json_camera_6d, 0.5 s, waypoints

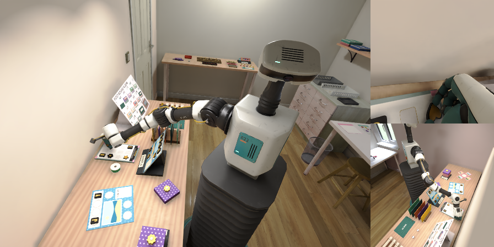R -501 147 1234, -1 77 64, -68 -48 56, 14, tips 17 25 107, 18 65 108, 6 44 72, -10 40 64, -22 39 58. Base. Camera 888, 9 -81 -59
{"arm": {"position": [-0.501, 0.147, 1.234], "rotation": [-0.736, 0.428, -0.525, -0.677, -0.477, 0.560], "gripper": 0.014, "thumb": [0.017, 0.025, 0.107], "index": [0.018, 0.065, 0.108], "middle": [0.006, 0.044, 0.072], "ring": [-0.010, 0.040, 0.064], "little": [-0.022, 0.039, 0.058]}, "base": [0.000, 0.000, 0.000]}

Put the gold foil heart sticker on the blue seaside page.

{"arm": {"position": [-0.500, 0.137, 1.228], "rotation": [-0.736, 0.428, -0.525, -0.677, -0.477, 0.560], "gripper": 0.000, "thumb": [0.018, 0.035, 0.103], "index": [0.020, 0.053, 0.102], "middle": [0.006, 0.044, 0.067], "ring": [-0.010, 0.040, 0.059], "little": [-0.021, 0.040, 0.054]}, "base": [0.000, 0.000, 0.000]}
